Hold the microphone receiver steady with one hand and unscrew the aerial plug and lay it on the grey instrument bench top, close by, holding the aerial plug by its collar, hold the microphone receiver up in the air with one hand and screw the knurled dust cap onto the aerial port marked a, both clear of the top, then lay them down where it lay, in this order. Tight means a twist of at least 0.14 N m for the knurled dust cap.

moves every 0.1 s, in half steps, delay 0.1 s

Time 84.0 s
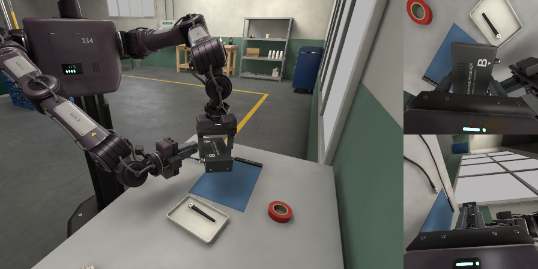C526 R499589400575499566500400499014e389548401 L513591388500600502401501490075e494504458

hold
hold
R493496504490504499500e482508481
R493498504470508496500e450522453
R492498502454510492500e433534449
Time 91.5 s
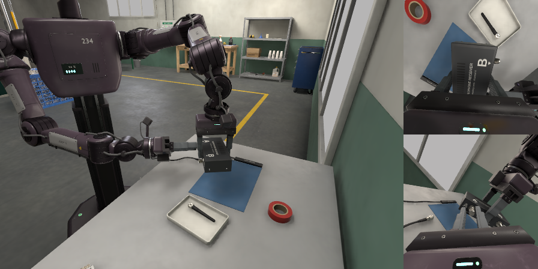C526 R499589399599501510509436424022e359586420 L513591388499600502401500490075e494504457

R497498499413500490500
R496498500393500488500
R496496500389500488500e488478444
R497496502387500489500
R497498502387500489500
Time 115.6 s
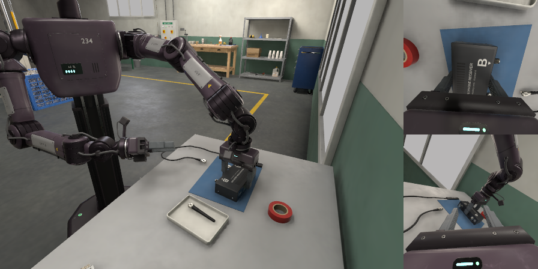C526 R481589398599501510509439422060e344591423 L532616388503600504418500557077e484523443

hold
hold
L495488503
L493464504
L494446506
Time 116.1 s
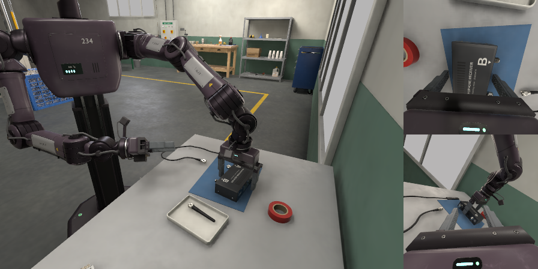C526 R481589398599501510509439422060e344591423 L532614388502600504418500557104e484523443

L497440506
L499452514499510498500
L508474530501534497500e526478529
L518492547501552495460e532486544
L521500552501560495460e538490554
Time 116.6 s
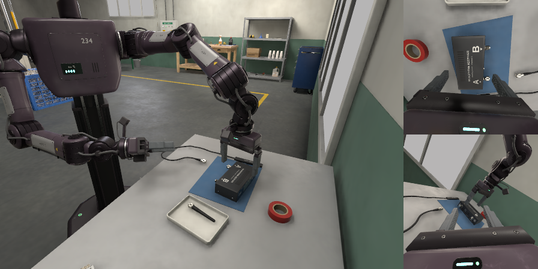C526 R481589398599501510509439422060e344591423 L534603392505600503429501570104e490512450

L521500552501562495460e535492556
L522498550503562494500e529494555
L522498550503562494500e528504556
L522500550501562495460e526508557
L522502550501562495469e522506559
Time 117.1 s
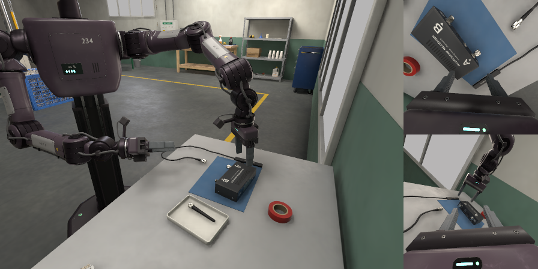C526 R481589398599501510509439422060e344591423 L541604406511599500481502598068e500510467

L522500550500562493500
L522500550500562493500e515502558
L522500550501562495500e512508553
L517498541501552495500e509512543
L508498521501528497500
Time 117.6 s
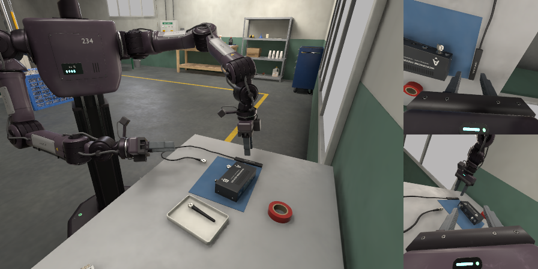C526 R481589398599501510509439422060e344591423 L548605419515599493539501592044e506510486

hold
hold
L496498500
hold
hold
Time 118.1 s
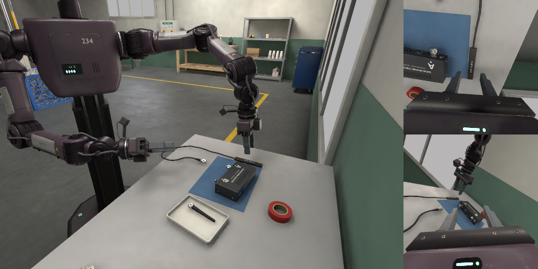C526 R481589398599501510509439422060e344591423 L548605421515599492546500589044e506511489

L497522502
L498544501
L498548501
L498538501
L497530502
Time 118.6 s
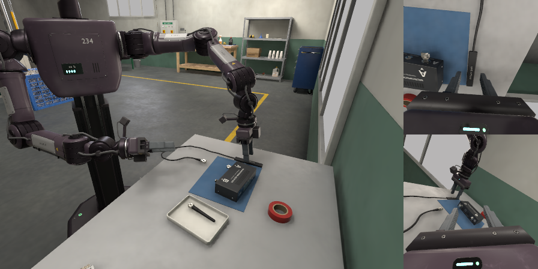C526 R481589398599501510509439422060e344591423 L548614421515599492546500589044e506514487

L497522502
L497510502
L497502502
hold
L497500502500500500460
L497500502500500500460
L498500501502500499460
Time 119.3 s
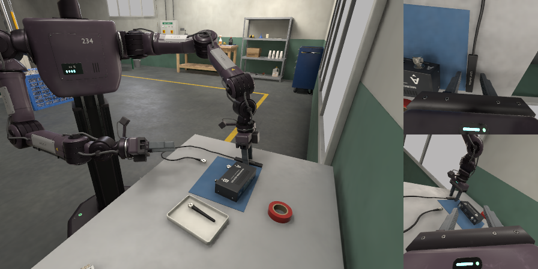C526 R481589398599501510509439422060e344591423 L548618421515599492546500589044e506517486

hold
hold
L498500504500500500465
hold
R498498501
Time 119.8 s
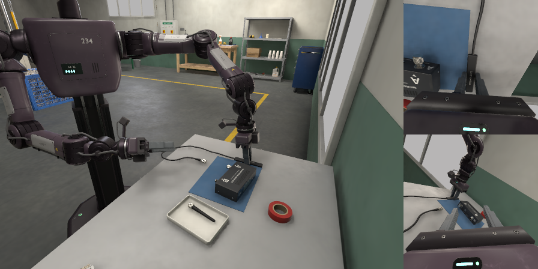C526 R481589398599501510509439422060e344591423 L548618421515599492546500589019e506517486

L499498503
L509494504
L520488507499502498500
L530488508499508498500
L538492510500510500500
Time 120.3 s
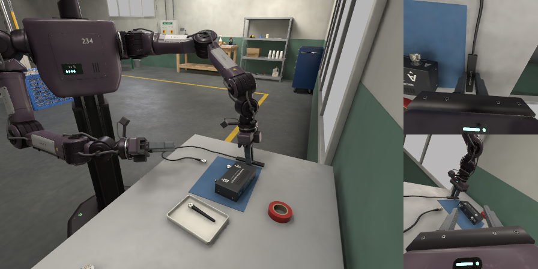C526 R481589398599501510509439422060e344591423 L551617421515598492547500588019e506516486

L540496509500512500500
L537498508499510498500
L522504506499506498500
R497498502 L507508505500504500525
L499504503
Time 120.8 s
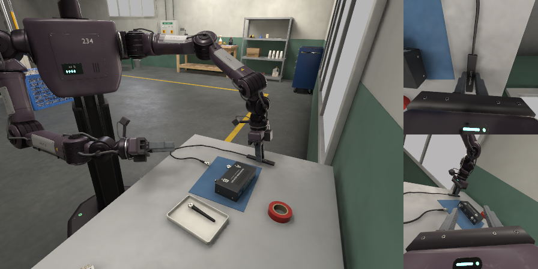C526 R481589398599501510509439422060e344591423 L561617423515598490554500584019e506518483

hold
hold
hold
hold
L497494502
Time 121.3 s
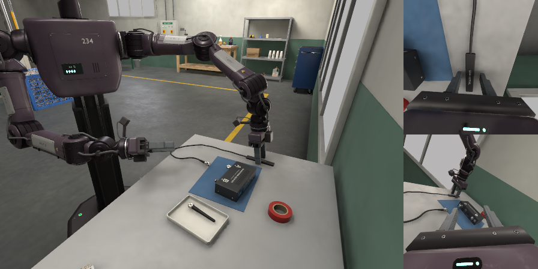C526 R481589398599501510509439422060e343591423 L561618424514599490555500583044e505518482

L497476502
L495458503
L486446508
L475440512
L471438517
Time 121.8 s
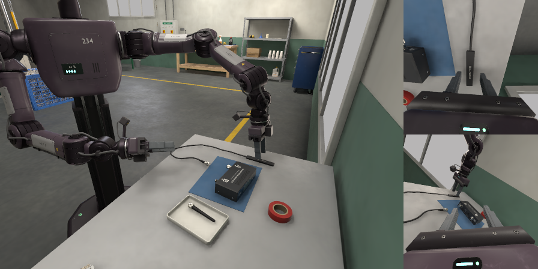C526 R481589398599501510509439422060e344591423 L560611424514598490555500583044e506515486

L469442518
L479462512
hold
hold
hold
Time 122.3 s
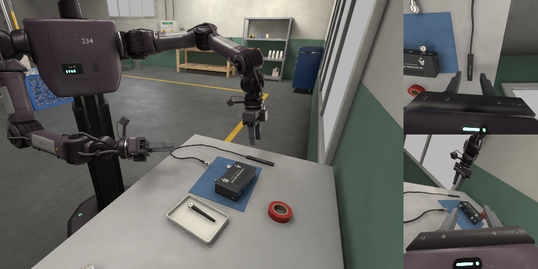C526 R481589398599501510509438422060e344591423 L555599427515598490555500583044e506510495

hold
hold
L496496500
hold
hold
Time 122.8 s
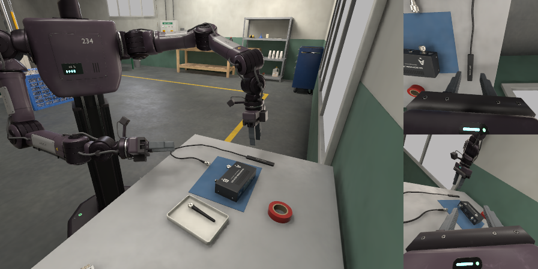C526 R481589398599501510509439422060e344591423 L555599427514598490555500583044e506510495

hold
L497496502
hold
hold
hold
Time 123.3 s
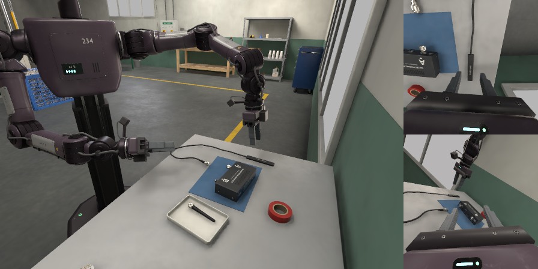C526 R481589398599501510509439422060e344591423 L555599427514598490555500583044e506510495

hold
hold
hold
hold
hold
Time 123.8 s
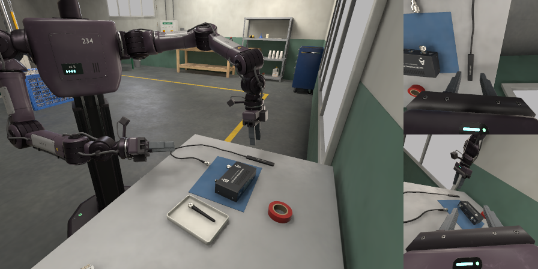C526 R481589398599501510509439422060e344591423 L555599427514598490555500583044e506510495

done
